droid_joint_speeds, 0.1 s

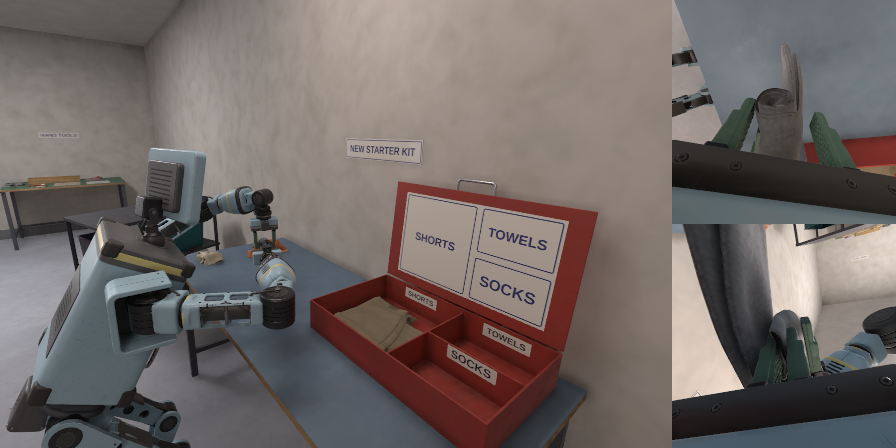R joints 119 34 -90 107 47 0 41, 540 72 1089, 29 96 -1, -96 29 0, 8. L joints 144 19 -93 74 111 -101 -52, 558 98 1094, 1 0 -100, 95 -31 1, 62. Torso joints 368. Base. Camera -8 -1190 1561, 57 78 -26, 81 -59 1

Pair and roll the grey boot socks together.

[-0.01, 0.01, 0.01, 0.01, 0.00, -0.01, 0.00, 0.95, -0.01, 0.01, 0.00, 0.03, -0.01, 0.01, 0.02, 0.43, 0.000, 0.000, 0.000, 0.00]
